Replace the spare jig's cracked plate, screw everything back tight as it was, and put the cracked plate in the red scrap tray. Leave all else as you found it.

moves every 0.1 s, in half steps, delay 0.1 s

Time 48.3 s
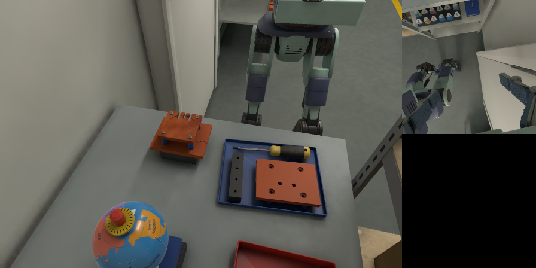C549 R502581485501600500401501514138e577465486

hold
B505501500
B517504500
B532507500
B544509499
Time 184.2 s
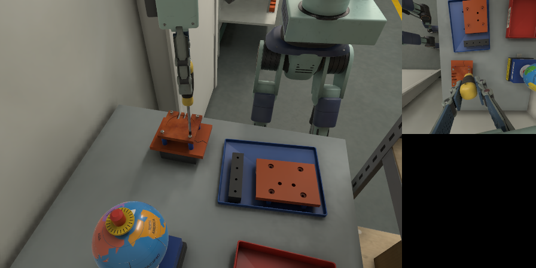C549 R489580357500600500483500401030e535488429

R500500500500610500500e516494488
R500498500500608500500
R501498502499610498500
R502500499497610500500
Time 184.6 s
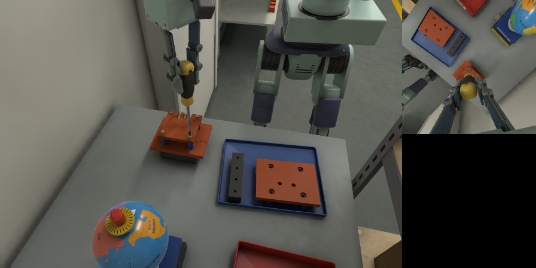C549 R489580358500600500415500447030e539487426

R502500499500608500500
R500500500500608500500
R500500500499610498500
R502500499497608500500
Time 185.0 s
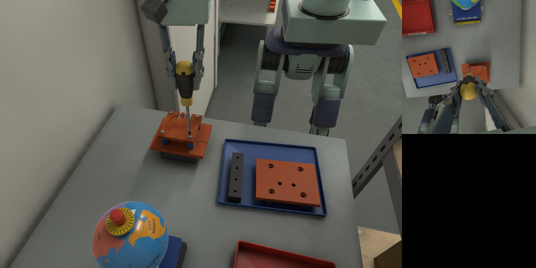C549 R489580358500600500404500528030e543486422

R502498499498608501500
R502500499500610500500
R499500498499608498500
R499500498499610498500e511500489
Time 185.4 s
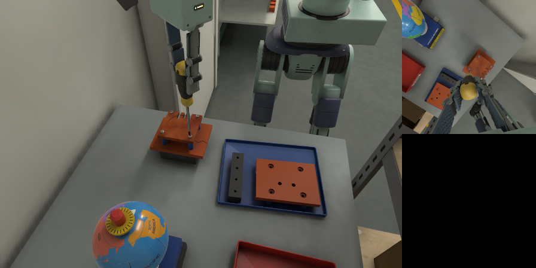C549 R489580357500600500456500590030e547485418

R500498500500608500500
R500500500500608500500
R500500500497608500500
R500500500497610500500
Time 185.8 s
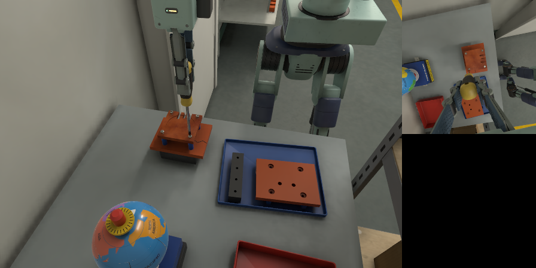C549 R489580357500600500537500593030e550485415

R500498500500610500500
R500500500500608500500
R500500500500610500500
R498500501500610500500
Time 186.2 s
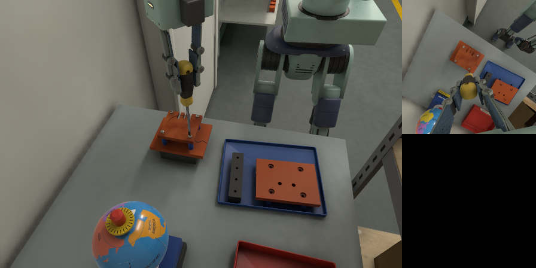C549 R489580357500600500594500535030e554485411

R500500500499612498500e510502487
R500500500497610500500
R498500501498608501500
R500500500500600500500
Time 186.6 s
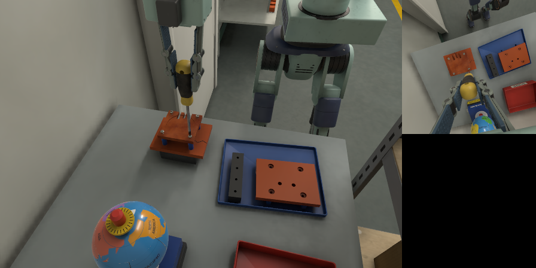C549 R488580357500600499589500454030e557486408

R500500500502564499500
R500498500500522500500
hold
R500500500500500500500
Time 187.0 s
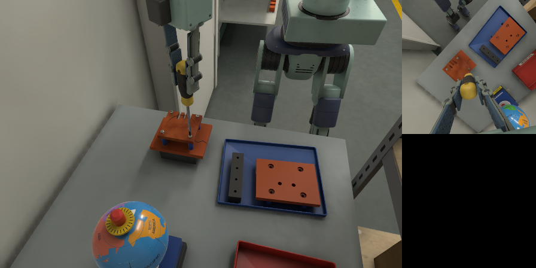C549 R489580357500600500572500431030e558487406

hold
hold
R500502500
R501506502
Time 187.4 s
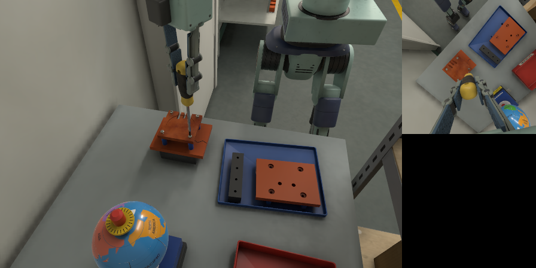C549 R488580357500600500572500431030e558487406

R501510502
R500510500500494500500
R502506499500456500500
R500504500502416499500
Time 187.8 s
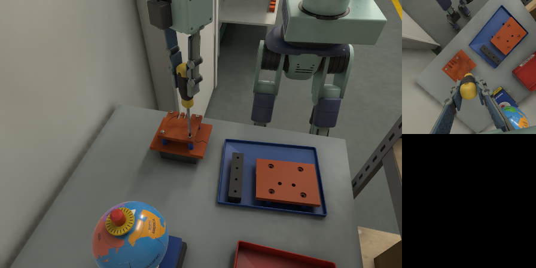C549 R489582357499600500581500441030e558487406

R500504500502398499500
R500504500500394500500
R502504499500396500500
R502504499500392500500e479498522
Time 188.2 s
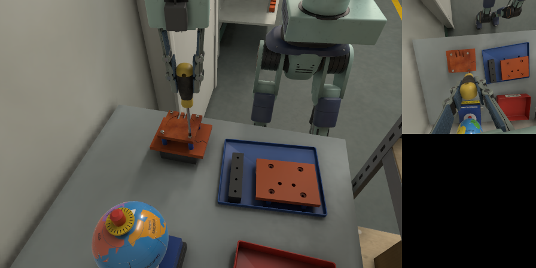C549 R489582357500600500599500515030e555486410

R500504500500394500500
R500504500500394500500
R500504500500394500500
R502504499500394500500
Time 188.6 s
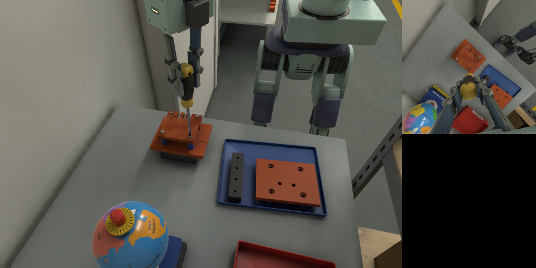C549 R489582357500600500558500582030e551485414

R501504502500394500500
R501504502500392500500
R501504502502392499500
R500504500502394499500
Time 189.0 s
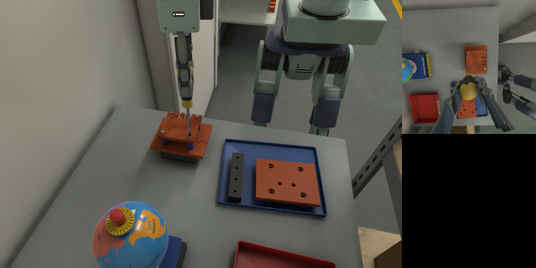C549 R489582357500600500481500598030e548485417

R500504503502394499500e478502520
R500504503500394500500
R500504503500396500500
R498504501503394500500
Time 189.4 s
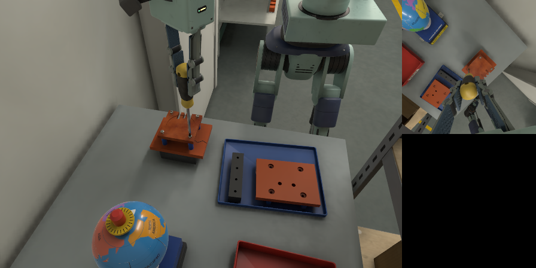C549 R489582358500600499417500556030e544485421

R498504501503392500500
R497504502502392499500
R497504502502394499500e475508520
R498504501501394502500
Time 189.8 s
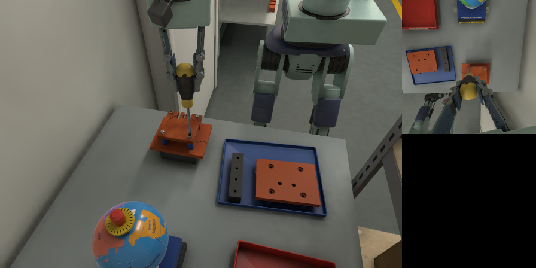C549 R489582358500600500402500479030e540486425

R497504500501396502500
R497504500503394500500
R497504500503396500500
R497504500500396500500
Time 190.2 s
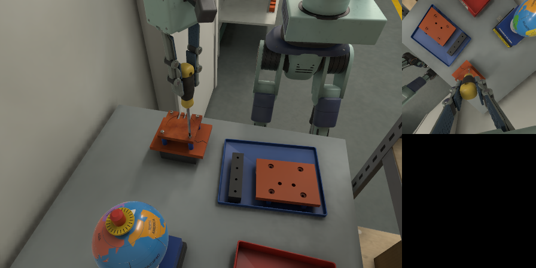C549 R489582358500600500446500416030e536488428

R497504500500392500500e474516518
R497504500501398502500
R499502498501424502500
R499500498500450500500
